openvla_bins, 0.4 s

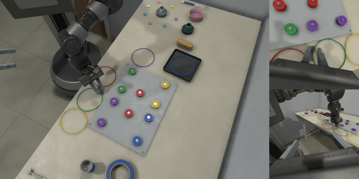R -574 -150 872, 90 -19 39, 41 67 -62, 110. L -175 4 929, 34 74 58, -79 56 -25, 21. Camera 843, -3 -46 -89

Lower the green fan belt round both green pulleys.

128 128 128 128 128 128 255 128 130 135 128 128 128 49
